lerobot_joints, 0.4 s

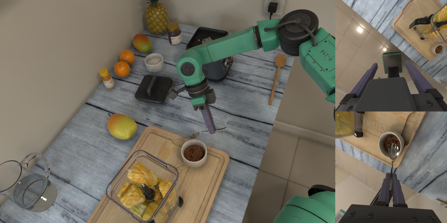R joints 36 102 -57 79 -53 88 3, 316 -425 150, -9 47 -88, -50 -78 -36, 6. L joints 136 9 -103 75 135 -98 64, 445 -9 387, 0 0 -100, 0 -100 0, 80. Torso joints 721. Camera 491 -22 859, -7 -60 -80, -94 31 -15
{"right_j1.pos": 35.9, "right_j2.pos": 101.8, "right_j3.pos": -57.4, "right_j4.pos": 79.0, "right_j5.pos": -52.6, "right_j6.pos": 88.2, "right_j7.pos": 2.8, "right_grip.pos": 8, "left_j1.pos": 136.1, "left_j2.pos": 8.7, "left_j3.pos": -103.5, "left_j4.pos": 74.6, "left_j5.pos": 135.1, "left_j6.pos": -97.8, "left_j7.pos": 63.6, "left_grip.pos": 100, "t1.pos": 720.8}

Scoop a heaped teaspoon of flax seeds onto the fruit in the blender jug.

{"right_j1.pos": 34.6, "right_j2.pos": 99.6, "right_j3.pos": -61.1, "right_j4.pos": 83.1, "right_j5.pos": -42.3, "right_j6.pos": 81.7, "right_j7.pos": 13.9, "right_grip.pos": 0, "left_j1.pos": 136.1, "left_j2.pos": 8.6, "left_j3.pos": -103.5, "left_j4.pos": 74.7, "left_j5.pos": 135.1, "left_j6.pos": -97.8, "left_j7.pos": 63.6, "left_grip.pos": 100, "t1.pos": 720.8}
